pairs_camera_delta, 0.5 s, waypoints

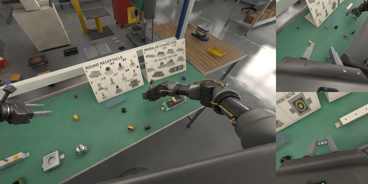R 73 26 931, -12 8 99, 98 -17 13, 33. L -427 82 554, 35 8 93, 83 44 -35, 50. Base. Head -11 52. Camera 828, 0 -62 -79

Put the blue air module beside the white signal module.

R: position x=+84 y=-21 z=-35 rotation rx=+0.1 ry=+18.4 rz=+24.0 grip=-9 | L: position x=+1 y=+0 z=-1 | base forward=+0 left=+0 turn_left=+0.0
